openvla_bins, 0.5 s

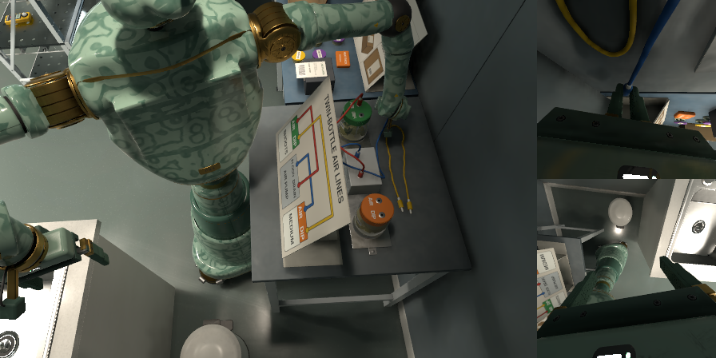R -359 167 652, 5 46 89, -93 34 -13, 110. L 450 -253 1305, 33 -13 94, -89 -38 26, 13. Base. Camera 1959, -5 -46 -89

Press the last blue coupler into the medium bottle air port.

128 128 128 128 128 128 255 121 125 41 98 127 163 0 128 128 128
